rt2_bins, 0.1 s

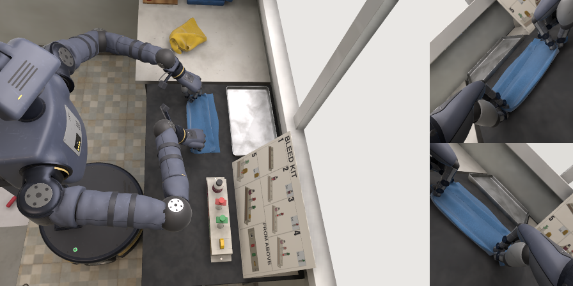R 505 31 842, 5 0 -100, 99 11 5, 0, tips 16 38 126, 25 49 125, 8 50 127, -10 43 56, -22 42 51. L 524 247 837, 4 -2 -100, -92 40 -5, 0, tips 14 -35 126, 24 -47 125, 4 -47 125, -10 -40 58, -21 -40 53. Base. Camera 369 -518 1995, 17 42 -89, 98 -16 11

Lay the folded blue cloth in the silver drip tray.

0 128 128 128 128 128 128 255 128 128 128 128 128 128 128 128 128 128 128 128 128 128 128 128 128 128 128 128 128 255 128 128 128 128 128 128 128 128 128 128 128 128 128 128 128 128 128 128
